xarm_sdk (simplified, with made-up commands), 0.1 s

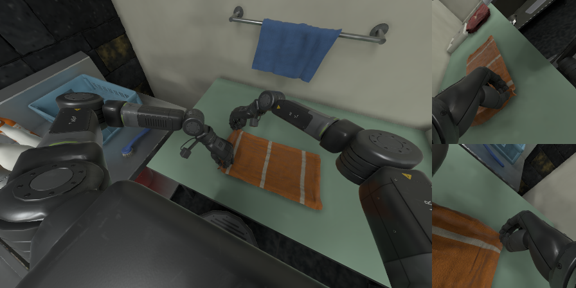R 517 144 41, 0 0 -100, 8 100 0, 0, tips 17 48 120, 21 60 126, 4 55 124, -13 52 122, -27 54 110. L 317 133 34, 0 -1 -100, -6 100 -1, 0, tips 18 -44 122, 20 -60 126, 4 -57 125, -13 -53 122, -28 -55 109. Base. Head 26 54. Camera 76 34 576, 49 25 -83, 43 -90 -2
right.set_servo_cartesian([516.7, 143.6, 41.2, -179.9, 0.2, 175.2])
right.set_gripper_position(0)
right.move_thumb(17.1, 48.2, 120.3)
right.move_index(20.6, 60.2, 125.7)
right.move_middle(3.9, 55.3, 124.2)
right.move_ring(-12.8, 52.3, 121.7)
right.move_little(-27.4, 54.4, 109.5)
left.set_servo_cartesian([317.5, 133.5, 34.2, -179.6, -0.2, -176.7])
left.set_gripper_position(0)
left.move_thumb(18.4, -44.1, 121.5)
left.move_index(20.2, -60.4, 126.0)
left.move_middle(4.1, -57.2, 125.2)
left.move_ring(-12.9, -53.0, 122.0)
left.move_little(-28.1, -54.9, 109.3)
base.move(0.0, 0.0, 0.0)
head.move(25.7, 54.4)

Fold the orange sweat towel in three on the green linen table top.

right.set_servo_cartesian([516.6, 130.8, 54.9, -179.9, 0.1, 175.2])
right.set_gripper_position(3)
right.move_thumb(18.1, 65.3, 111.3)
right.move_index(19.7, 42.9, 118.7)
right.move_middle(4.5, 49.2, 121.4)
right.move_ring(-12.8, 52.6, 121.7)
right.move_little(-27.3, 54.7, 109.5)
left.set_servo_cartesian([317.3, 120.8, 48.1, -180.2, 0.0, -176.7])
left.move_thumb(18.3, -65.2, 111.5)
left.move_index(19.6, -43.0, 119.7)
left.move_middle(4.9, -48.3, 121.2)
left.move_ring(-12.9, -52.5, 122.0)
left.move_little(-27.1, -53.9, 109.3)
base.move(-0.1, 0.1, 0.0)
